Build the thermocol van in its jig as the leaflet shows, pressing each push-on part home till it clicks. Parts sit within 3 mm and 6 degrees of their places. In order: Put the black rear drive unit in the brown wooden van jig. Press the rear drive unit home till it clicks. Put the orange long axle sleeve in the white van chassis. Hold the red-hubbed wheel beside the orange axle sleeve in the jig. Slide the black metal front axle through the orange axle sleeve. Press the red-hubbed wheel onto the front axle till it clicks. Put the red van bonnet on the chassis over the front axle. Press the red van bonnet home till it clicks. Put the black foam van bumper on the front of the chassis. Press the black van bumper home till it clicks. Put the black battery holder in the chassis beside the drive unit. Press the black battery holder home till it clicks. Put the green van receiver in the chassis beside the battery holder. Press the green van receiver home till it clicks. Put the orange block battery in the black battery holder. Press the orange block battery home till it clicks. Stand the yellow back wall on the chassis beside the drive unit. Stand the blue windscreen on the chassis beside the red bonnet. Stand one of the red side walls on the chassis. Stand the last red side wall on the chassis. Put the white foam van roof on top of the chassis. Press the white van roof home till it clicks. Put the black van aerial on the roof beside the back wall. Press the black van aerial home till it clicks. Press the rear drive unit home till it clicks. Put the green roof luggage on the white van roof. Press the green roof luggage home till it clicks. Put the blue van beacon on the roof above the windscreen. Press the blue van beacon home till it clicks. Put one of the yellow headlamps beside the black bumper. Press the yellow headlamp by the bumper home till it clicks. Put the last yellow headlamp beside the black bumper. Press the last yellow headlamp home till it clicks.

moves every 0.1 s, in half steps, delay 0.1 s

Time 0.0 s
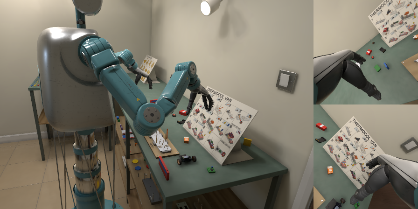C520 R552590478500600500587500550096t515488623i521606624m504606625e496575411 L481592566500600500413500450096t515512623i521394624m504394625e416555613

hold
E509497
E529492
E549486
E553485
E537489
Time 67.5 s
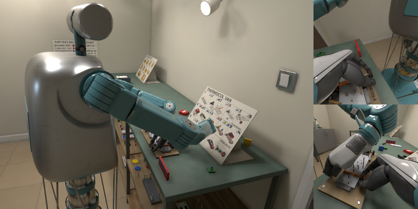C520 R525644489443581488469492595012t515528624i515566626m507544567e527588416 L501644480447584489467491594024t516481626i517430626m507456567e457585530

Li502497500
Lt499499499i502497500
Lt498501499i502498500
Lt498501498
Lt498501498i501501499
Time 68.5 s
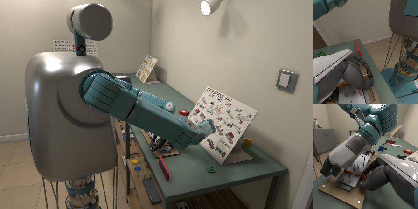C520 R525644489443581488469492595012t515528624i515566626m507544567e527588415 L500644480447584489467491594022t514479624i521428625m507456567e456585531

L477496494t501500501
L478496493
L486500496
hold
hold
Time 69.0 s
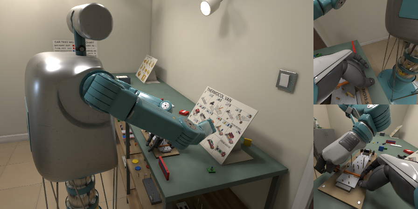C520 R525644489443581488469492595012t515528624i515566626m507544567e527588415 L496643479447584489467492594022t515479625i521428625m507456567e453586535

hold
L497498501504500486500t500495499i494500500m500500508e489492524
L494498501507502471500t500489499i494506500
L492496502509502465500t500487500i496509500
L492496502509502465500i499511500
L492498502509502465500t500497500i500505500
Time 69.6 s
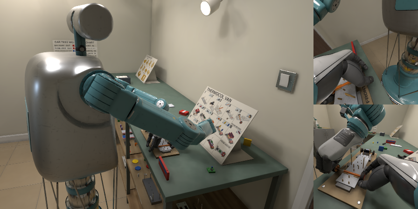C520 R525644489443581488469492595012t515528624i515566626m507544567e527588415 L496643480465593494466493594009t515468624i515433625m507456574e447584544

L491500503508502467500t500498500i500505500
L491498503508502467500t500498499i500503499
L490500501508502467500t500494498i501506498m500500498
L490500501508502467500t500499500i500501500m499500500e471494526
L492500502509502465500t500497499i500503499m500500499
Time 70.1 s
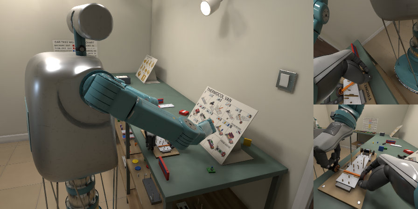C520 R525644489443581488469492595012t515528624i515566626m507544567e527588415 L494643480496600502467497594000t515463623i516442624m507456574e439584552

L491500503509502465500t501495499i501505499m500500497
L490502501508502467500t500502501i500500501m500500501
L493500500505500472500t500501500i500499500m500500501
L494500501504500479500t499505501i499497501
L499500502503500488500
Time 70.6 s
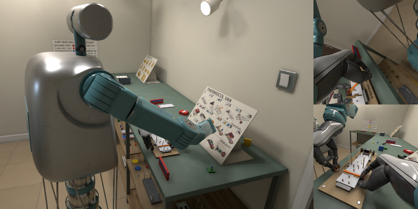C520 R525644489443581488469492595012t515528624i515566626m507544567e527588415 L493643481525597508467500594000t516463624i516443625m506456574e430586555

L500500500
hold
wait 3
L504500501
L509502501
L512500501
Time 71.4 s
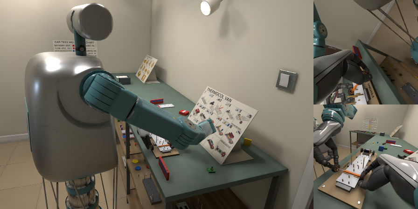C520 R525644489443581488469492595012t515528624i515566626m507544567e527588415 L494643481528596509467500594001t515465624i516441625m506456574e430587555

L510500499
Rt500506499i501493498 L511500502
R500500500501500498500 L512500503
R500500500503502495500 L512500503
R500500500504502491500 L512500503
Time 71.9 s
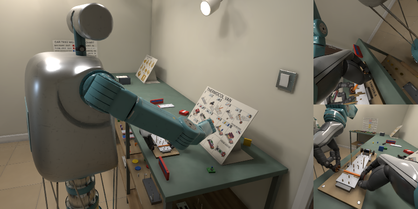C520 R525644489443582489469491595012t515528625i515566625m507544567e527589414 L497643482528596509467500594001t515465624i516442625m506456574e432586554

R500502500 L511500505
R500506500 L509500504
hold
Rt498507498
Rt498508498i501492498m500501499
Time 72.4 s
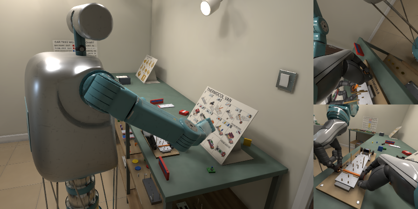C520 R525645489446584491470491595012t516527625i515566625m507544567e527589413 L499643482528596509467500594001t515465624i516442625m506456574e433585554

Rt498509498i501491498m500501498
Rt498510498i501490498
Rt498511497i501489497m500501498
Rt498512497i502488497m500500498
hold
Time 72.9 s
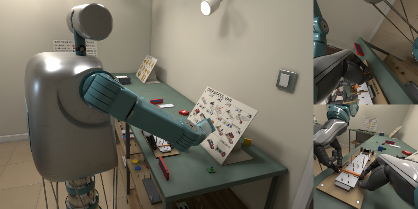C520 R525645489447584490470492595012t516528625i515565625m507545564e527589413 L499643482528596509467500594001t515465624i516442625m506456574e433585554

hold
R499502502
hold
R498500503500496500500
R498500503500492500500
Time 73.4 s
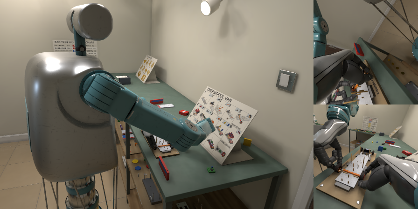C520 R525644489447584490469492595012t515528624i516565625m507544563e527588413 L499643482528596509467500594001t515465624i516442625m506456574e433586554

R498504503 L502500501
Rt500511497i501490497 L503500502
R500506500501498498500t499512497i501489497 L506500502
L506500502
L506500502
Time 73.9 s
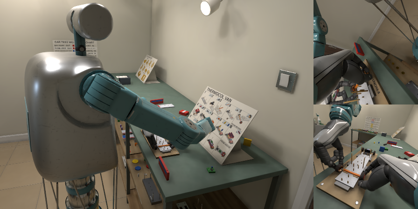C520 R525645490448584488466492594012t515528624i515565625m507544563e527588415 L500643483528596509467500594001t515465624i516442625m506456574e433585554

L505500503
L505500503
hold
Li500499501
hold
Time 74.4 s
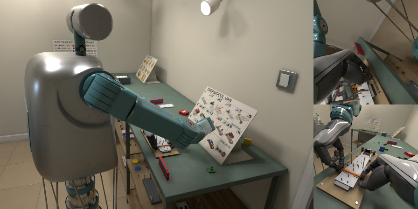C520 R525645490448584488466492594012t515528624i515565625m507544563e527588415 L500643483528596509467500595001t515465624i516442625m506456574e434585554

hold
Li499498500
hold
hold
L500500500
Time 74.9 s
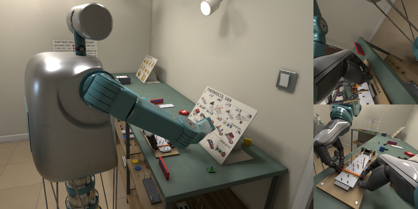C520 R525645490448584488466492594012t515528624i515565625m507544563e527588415 L500643483528596509467500595002t515465624i516441625m506456574e434585554

R498504499 L497500501
L496500499503500499500
L494500498
R497502498 L497500498500500500500
Li500501500
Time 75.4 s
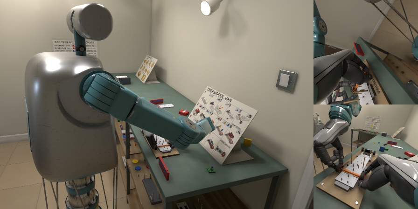C520 R525644490448584488466492594011t514528624i515565625m507544563e527588415 L499643483528595510467500595002t515465624i516440625m506456574e433585554

R496504499
R497506501
hold
R498506499
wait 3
R498504499
R498502499501502503500
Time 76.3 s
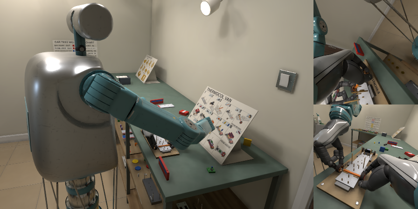C520 R525644490448584488465492593011t514528624i515565625m507544563e527588415 L499643483528595510467500594002t515465624i516441625m506456574e433585554

R499502497501506503500e505498489
R502502497501512503500
R502504497 L502500501
R501506498 L504500501
L506500502
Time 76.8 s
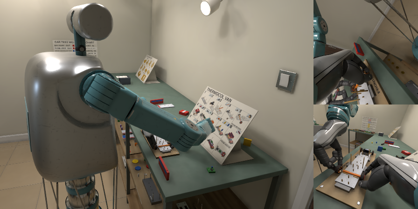C520 R525644489446584491471491595011t514529624i515566625m507544563e528588412 L500643483528595510467500594002t515465624i516441625m506456574e433585554

L506500502
L506500502
L507500504
R498506499
L505500503i500499500
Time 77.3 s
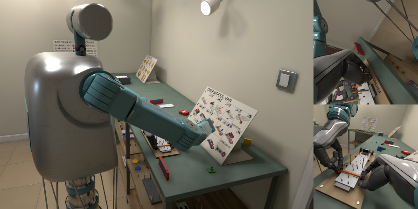C520 R525644489446584492471491595011t514529624i515566625m507544563e528588412 L500643483528596510468500595001t515465624i516442625m506456574e434585554

hold
Li499499500
hold
hold
Li499498500
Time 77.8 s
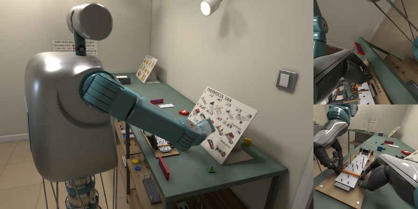C520 R525644489446584492471491595011t514529624i515566625m507544563e528588412 L501643483528596510468500595001t515465624i516442625m506456574e434585554

hold
Li499498501
hold
L502500501
L499500502
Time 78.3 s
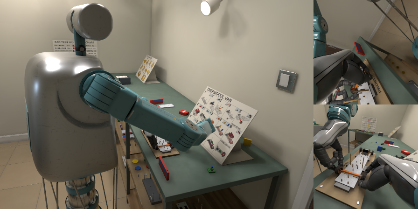C520 R525644489446584492471491595011t514529624i515566625m507544563e528588412 L501643483528596510468500595002t515465624i516441626m506456574e434585554

L497500501
R498504499 L494500501499500497500
L494498501
R497504498 Li500501499
R495504497
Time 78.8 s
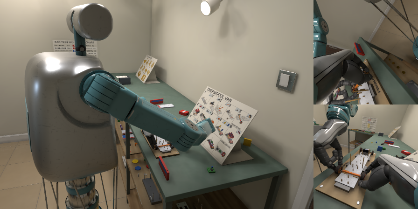C520 R525644489446584491471491595011t514529624i515566625m507544563e528588412 L500643483529595510467501595002t515465624i515440626m506456574e433585554

R495504497 L500502500
R494506498
Rt502510498i502487497
R497506498499500502500
hold
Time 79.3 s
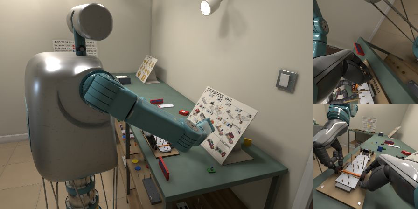C520 R524644489446584491471491595011t513529624i515566626m507544563e528588412 L500643483529595510467500595002t515465624i516441625m506456574e433585554

R497506498
hold
hold
hold
L501500498500498500500
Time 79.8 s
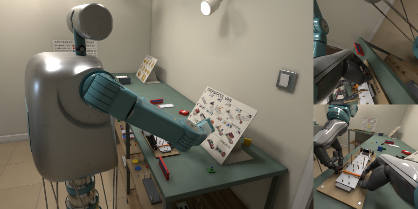C520 R524644489446583491471491595011t514529624i515566626m507544563e528588412 L500643483529595510467500595002t515465624i516441625m506456574e433585554

R497504498
R498502499 L501500496i500499501
R501502498500502500500 L501500496
R503502499500506500500
R503504499
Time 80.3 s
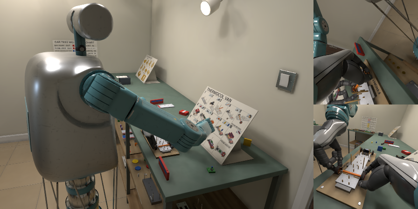C520 R525644489446583492473491596011t514529624i515566626m507544563e528588411 L500643482529595510467500594002t515465624i516440626m506456574e433586554

R503506499 L502500501i500501499
L506500502
L506500502
L506500502
L507500504
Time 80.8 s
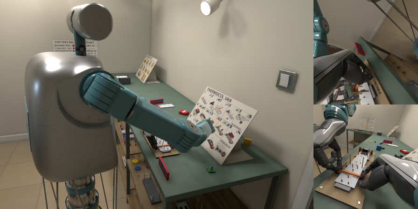C520 R525645489445583493474491596011t516529624i515566626m507544563e528588411 L500643482529595510467500594001t515465624i516442625m506456574e433586554

Lt500498500i500501500
Lt501494498i501505498m500500498
Lt501490497i501508497m500500497
Li501507498
Lm500500497
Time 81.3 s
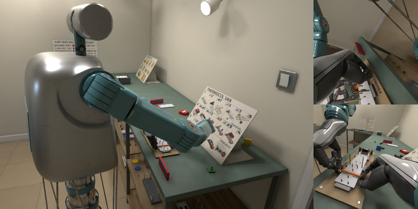C520 R525645489445583493474491596011t516529624i515566626m507544563e528588411 L501643483529595510467500594000t517459622i517447623m506456572e434585554

Lm500500497
Lt499497499i500502499m500500497
Lt499499500i499500500m500500497
Lt499502501i499497501m500500497
L500500500
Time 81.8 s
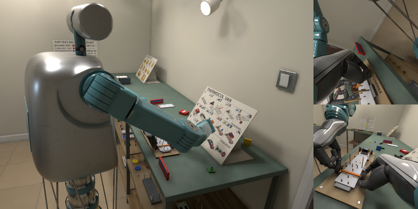C520 R525645489445583493474491596011t516529624i515566626m507544563e528588411 L501643483529595510467500594000t516460623i517447623m507456567e434585554

L497500498t499503501i499496501m500501500
L494500498502500501500m500500502
R498502499 L494502498m500500503
R497502498t498510497 Lt499503501i499497501m500500503
L497500498
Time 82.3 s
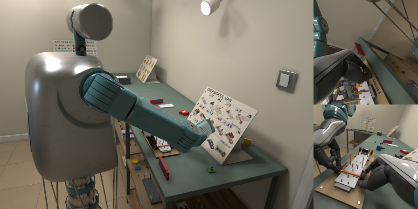C520 R525644489445583492474491596011t515529624i515566626m507544563e528588411 L500643482529595511467500594000t515463624i516442625m507456570e433586554

R497502498 L498500499m500500502
Li500499500m500500502
Lm500500502
R500500500 Lm500500502
Lm500500502
hold
Lm500500502
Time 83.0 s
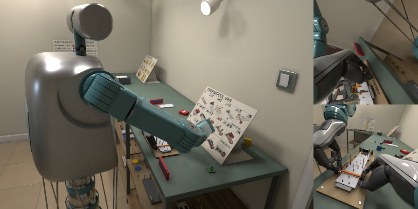C520 R525644489445583492474492596011t514529624i516565626m507544563e528588410 L500643482529595510467500594001t515465625i516441625m507456574e433586554

hold
Rt501507499i501492498
Rt500502500i500498500
Rt500499500i500501500
Rt500499500i500502500
Rt500498500i500502500
Rt500497500i500502500
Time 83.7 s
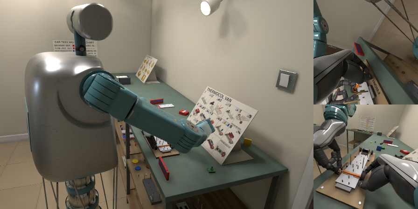C520 R525644489445583492474491596014t514527624i515568626m507544563e528588410 L500643482529595510467500594001t515465625i516441625m507456575e433586554

Rt500494500i500504500m500499503
Rt500494500i500503499m500500506
Rt501494500i500501499m500498507
Rt501495500m499500506
R506500502498502499500m499500505
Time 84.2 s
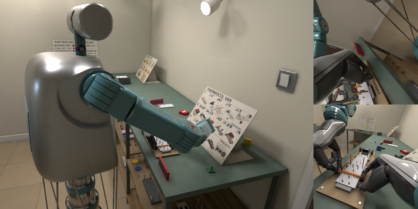C520 R525644489445583492474491596021t515521624i515571625m507543570e528588410 L500643482529595510467500594001t515465625i516441625m507456575e433586554

R519498508489508498500m499501504 L498500499
R528496512483512496500t500501500m500500502 L497500501
R521496509489510495500t500503500m500500502 L498500503
R508498503497504498500 L501500506
hold
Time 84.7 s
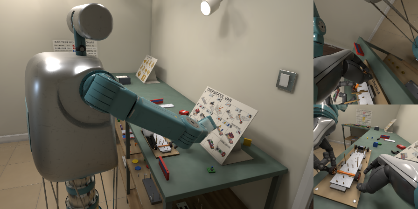C520 R529644491447584489480500598021t515521624i515571625m506543574e529586413 L499643482529595510467500594001t515465625i516441625m507456575e433586554

L503500502
hold
hold
hold
Rt500506500i500494500
Rt499511500i500489500
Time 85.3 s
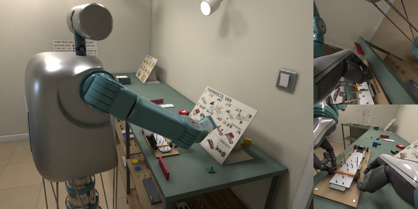C520 R529644491447584489480500598019t515523624i515570625m506543574e529586413 L500643483529595510467500594001t515465625i516441625m507456575e433586554

Rt499511500i500489500
Rt500501500i500498500
Rt500499500i500499500
Rt500503500i500498500
Rt500504499i500496499m500500499
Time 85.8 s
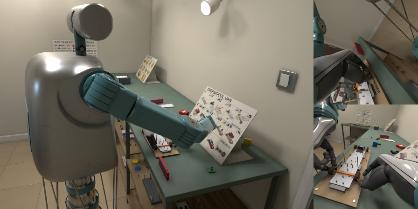C520 R529644491447584489480500598007t515530624i516562625m506543575e529586413 L500643483529595510467500594001t515465625i516441625m507456575e433586554

Rt500501500i500499500m500500499
Rt501500500m500501500
Rt500503499i500497499m500500499
Rt500502500i500499500m500500501
Ri500498500m500499500
Rt501504499i501496499m500500498
Rt500500501i500500501m500500501
Rt500502500i500498500m500501500
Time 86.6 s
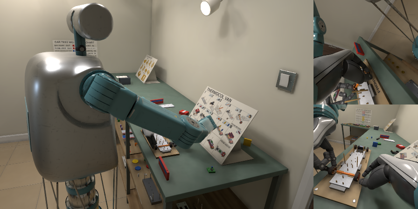C520 R529644491447584489480500598000t515536623i516556625m506543573e529586413 L500643483529595510467500594001t515465625i516441625m507456575e433586554

Rt499498501i499503501m500500501
Rt500499500
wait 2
R497500498 L503500502
R491500496 L508500503
R489502495 L511500502
